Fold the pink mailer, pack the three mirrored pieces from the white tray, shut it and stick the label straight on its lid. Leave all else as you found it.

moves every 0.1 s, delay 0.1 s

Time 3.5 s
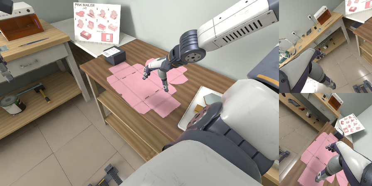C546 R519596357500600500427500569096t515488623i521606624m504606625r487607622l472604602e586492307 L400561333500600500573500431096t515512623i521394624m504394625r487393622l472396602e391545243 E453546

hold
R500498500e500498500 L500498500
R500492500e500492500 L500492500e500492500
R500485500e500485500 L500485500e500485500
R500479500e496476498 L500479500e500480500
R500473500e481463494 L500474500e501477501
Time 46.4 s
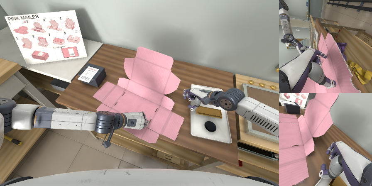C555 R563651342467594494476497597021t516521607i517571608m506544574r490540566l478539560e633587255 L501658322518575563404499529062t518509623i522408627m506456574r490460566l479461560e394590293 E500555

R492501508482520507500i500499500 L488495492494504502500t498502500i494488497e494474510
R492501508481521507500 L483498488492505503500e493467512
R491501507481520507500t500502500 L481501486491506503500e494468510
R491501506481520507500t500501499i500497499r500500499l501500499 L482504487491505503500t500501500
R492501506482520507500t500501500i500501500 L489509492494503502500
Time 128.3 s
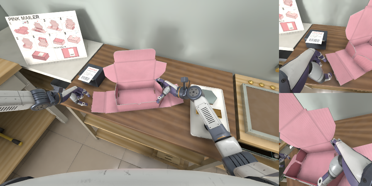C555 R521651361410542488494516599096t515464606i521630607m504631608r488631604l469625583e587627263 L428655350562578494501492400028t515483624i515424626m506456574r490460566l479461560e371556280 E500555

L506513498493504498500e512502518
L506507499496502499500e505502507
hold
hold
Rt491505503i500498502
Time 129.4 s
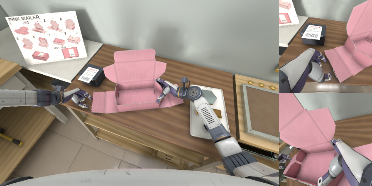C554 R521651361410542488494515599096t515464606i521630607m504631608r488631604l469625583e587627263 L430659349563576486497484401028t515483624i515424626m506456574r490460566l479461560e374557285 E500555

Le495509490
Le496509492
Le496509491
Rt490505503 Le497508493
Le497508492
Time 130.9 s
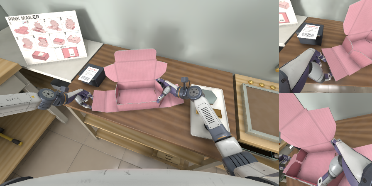C555 R522651361410542488494516599096t515464606i521630607m504631608r488631604l469625583e587627263 L435658348563576487497485401027t515483624i515424626m506456574r490460566l479461560e371566277 E500555

L513472500509508503500
L514477500512511504500
L515481501517514505500
L516485499520516506500
L516486499521517507500i500500499
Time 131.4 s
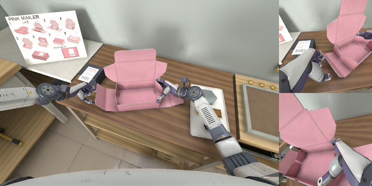C555 R521651361410542488494516599096t515464606i521630607m504631608r488631604l469625583e587627263 L443645348556583493481505402028t515483624i515424626m506456574r490460566l479461560e369560275 E500555

L517488500521517506500
Ri500498501 L519491501520517506500
L519493501520517506500
L519493502520517506500
L520496503520516506500i500499501
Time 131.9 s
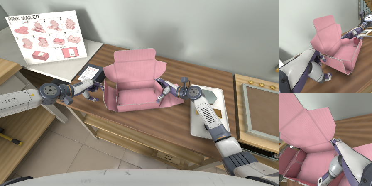C555 R521651361410542488494516599096t515463606i522630607m504631608r488631604l469625583e587627263 L451640349546588511450536421028t515483624i515424625m506456574r490460566l479461560e369571270 E500555

L522498504521516506500
L523500504521517506500
L523501504520516506500
L525504504517514506500
Ri499499501 L527508504513511505500
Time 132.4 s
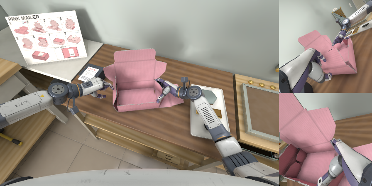C555 R521651361410542488494516599096t515463606i521630607m504631608r488631604l469625583e587627263 L462638351542585530426552458028t515483624i515423625m506456574r490460566l479461560e373585269 E500555

L525515504507506506500
L521520503501502508500i501500500e511499523
L515516502498500509500
L506510501496499508500i501499500
L501507501496498508500e502469525
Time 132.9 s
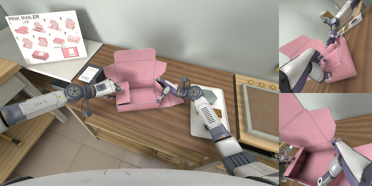C554 R521650361410542488494516599096t515464606i521630607m504631608r488631604l469625583e587627263 L474645352535587536416546471028t515483624i515424625m506456574r490460566l479461560e379586279 E500555

L499507501496498508500e504466526
L501504500496499507500
L502504499496500506500e503504502
L498506501495499509500i500502500e502525489
L495505506490500514500e509515503
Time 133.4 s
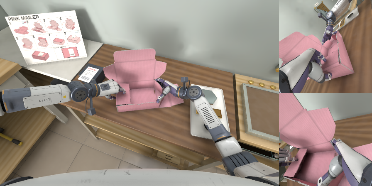C555 R521651361410542488494516599096t515464606i521630607m504631608r488631604l469625583e587627263 L474647352523592531411533467028t515483624i515423625m506456574r490460566l479461560e381576288 E500555

Ri500499501 L497503510486502518500e517497522
L502504509487502520500e521494528
Rt490505503 L503508505490499520500i499502500e522498524
Ri501498501 L502510502492497519500
L501510502494497518500
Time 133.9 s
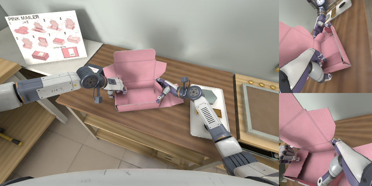C555 R521651361410542488494516599096t515464606i521630607m504631608r488631604l469625583e587627263 L473650354493599512406498465028t515483624i515424625m506456574r490460566l479461560e389578296 E500555

L501510502494497516500
Rt489505503i500499501 L502508502495498514500
L500508501497499509500
L499507501498500504500
L498505501499500501500
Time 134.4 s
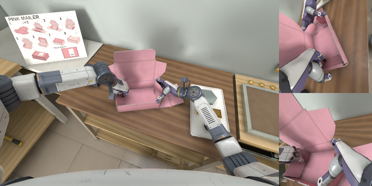C555 R521651361410542488494516599096t515464606i521629607m504631608r488631604l469625583e587627263 L472654354468595502412471463028t515483624i514424625m506457574r490460566l479461560e399578304 E500555

Ri500499501 Li501501501
hold
hold
L500501500t500495500i500502500
L500501499i500502499
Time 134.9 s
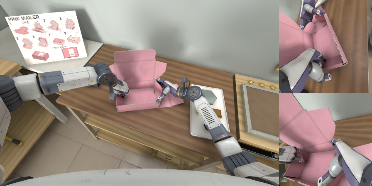C554 R521651361410542488494516599096t515464606i521630607m504631608r488631604l469625583e587627263 L472655354467594501412470463028t515483624i515423626m506457574r490460566l479461560e400578305 E500555

Rt489505502 Lt500495500
Lt500496500
Ri500499500 L499501501t500496500i500501500
Lt500496500
L499501501t500496500i500501500
Ri499500500 L498501501501500499500t500496500i500501500
L498501500501500498500t500496500
